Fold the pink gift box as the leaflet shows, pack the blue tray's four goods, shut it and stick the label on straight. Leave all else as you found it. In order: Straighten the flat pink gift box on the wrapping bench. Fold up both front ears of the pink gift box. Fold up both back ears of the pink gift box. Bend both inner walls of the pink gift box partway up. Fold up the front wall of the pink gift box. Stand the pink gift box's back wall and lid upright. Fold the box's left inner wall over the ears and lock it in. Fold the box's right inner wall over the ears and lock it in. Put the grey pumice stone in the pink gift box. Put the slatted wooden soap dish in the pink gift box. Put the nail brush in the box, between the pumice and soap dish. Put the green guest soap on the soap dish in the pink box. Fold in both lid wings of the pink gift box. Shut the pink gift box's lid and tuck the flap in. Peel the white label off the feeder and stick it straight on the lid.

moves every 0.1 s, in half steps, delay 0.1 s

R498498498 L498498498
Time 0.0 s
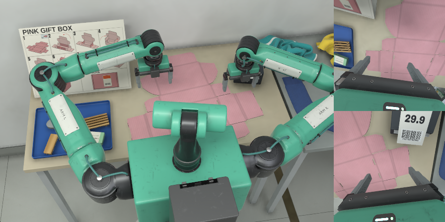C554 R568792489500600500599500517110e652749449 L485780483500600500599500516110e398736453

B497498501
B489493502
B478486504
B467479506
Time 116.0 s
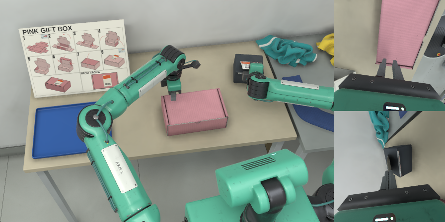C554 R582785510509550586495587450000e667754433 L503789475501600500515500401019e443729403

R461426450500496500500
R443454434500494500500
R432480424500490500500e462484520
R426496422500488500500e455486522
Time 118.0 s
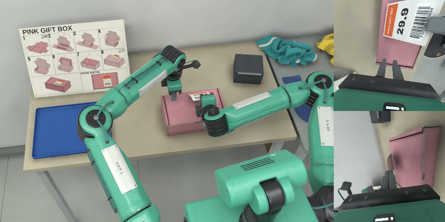C554 R529782467487550586507587450000e625746448 L504790475501600500515500401019e443730403

R499534483e485490500 L525502500
R500532481e491492501 L523502499
R502534482e493510502 L523502499
R503538484e495518503 L523502499500498500500
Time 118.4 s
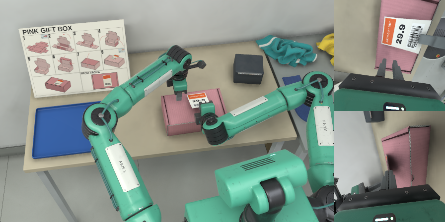C554 R528790464486550586508587451000e623746448 L509790475501600500515500401019e447730405

R504534489e491508501 L527500502
R502520492e496500501 L542502505
R501506496 L561504507
L569512507e559506527
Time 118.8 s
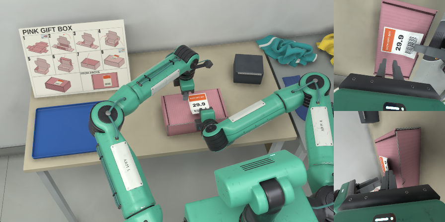C554 R529796462486550586508587451000e621747448 L517791476501600500516500401019e452730407

L565520508
L541532504
L516540503
L503534499
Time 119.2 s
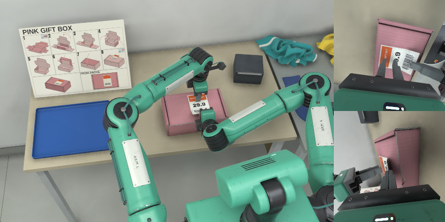C554 R529796462486550585508587450000e621747448 L528797478500600499516499401019e461733412

L499526497
L499512497
hold
L499512497
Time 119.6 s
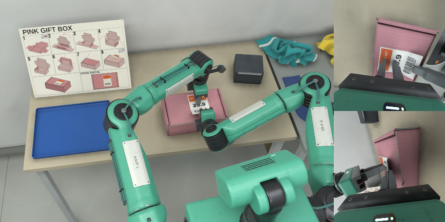C554 R529796462486550585508586450000e621747448 L528800478500600500516500401019e462735412

hold
R499496497500500500510
hold
R499496496
R500494485e496490499
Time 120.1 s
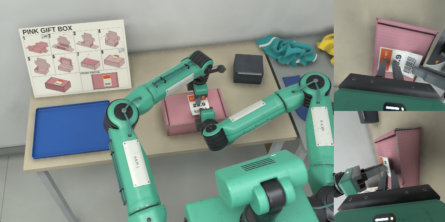C554 R529796462487550585508586450010e621747448 L528800478500600500516500401019e462735413

R504494474e490480497
R505494470e488478498
R505494472500500500503e488476498 L499510497
R503490471e485464495 L499496497
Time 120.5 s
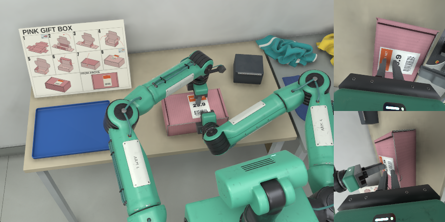C554 R530795458486550585508587451011e620744448 L528800478500600500516500401019e462735413

R503486470501500498504e482454492 L500482494
R505478470e486458491 L503474470
R505474470500500500505e490462491 L508474442
R502474475e492466491 L511486432
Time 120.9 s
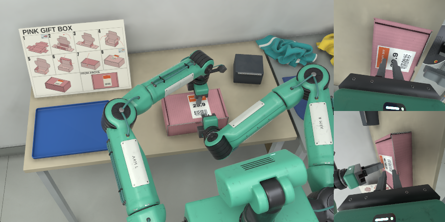C554 R531792452486550586508587451022e616735446 L528797474501600500516500401019e460733412

R502472482500500500504e499478496 L509496440
R502470486e503486497 L506512462
R503468490500500500504e506482494 L502522486
R501468492e506482494 L501526496
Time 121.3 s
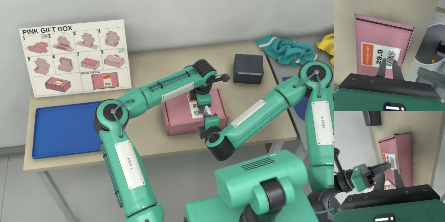C554 R531786448486550586508587451030e616730445 L530798464501600500516500401019e455730409

R501468492 L501524498
R502478494 L501514498
hold
hold
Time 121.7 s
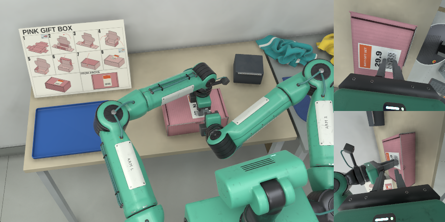C554 R531781447486550586508587451030e617726444 L530801464500600500516500401019e455733409

hold
hold
R513486498500500500523 L494464498500500500518e500478494
R527474496500500500540 L485422495500500500540e492460485
R533466494500500500539 L461404490500500500540e471458474
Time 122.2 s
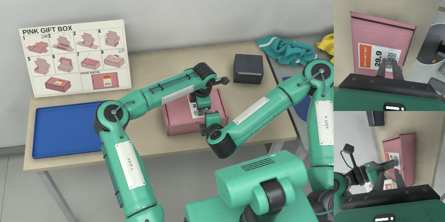C554 R532780447486550585508586450038e618725443 L529799464500600500516500401020e455731409

R535466496500502500540 L432418483498502499540e450468465
R535470503 L412430480501502498540
R530470499 L413442483
R518480495 L445464489
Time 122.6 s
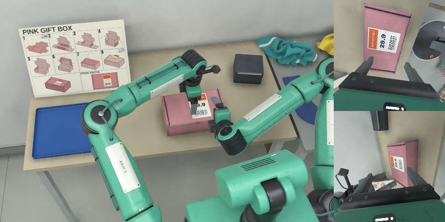C554 R539773447486550585508587451100e626722441 L517781462500600500516500401100e446723402

R508492496
hold
hold
hold
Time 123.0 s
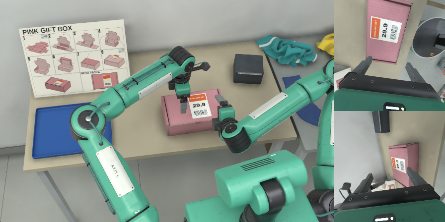C554 R541771447486550585508586450100e630720440 L510777461500600500516500401100e441722398

hold
hold
R499498497
hold
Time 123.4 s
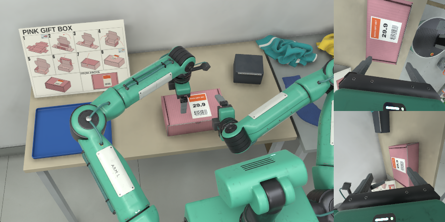C554 R541771446486550585508586450100e629720440 L510777461500600500516500401100e441722398

hold
hold
hold
hold
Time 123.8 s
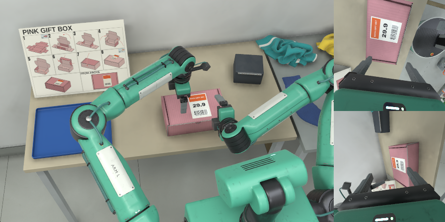C554 R541771446486550585508586450100e629720440 L510777461500600500516500401100e441722398

hold
hold
hold
hold
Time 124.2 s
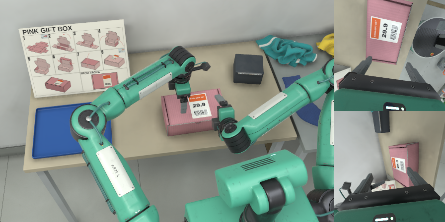C554 R541771446486550585508586450100e629720440 L510777461500600500516500401100e441722398

done
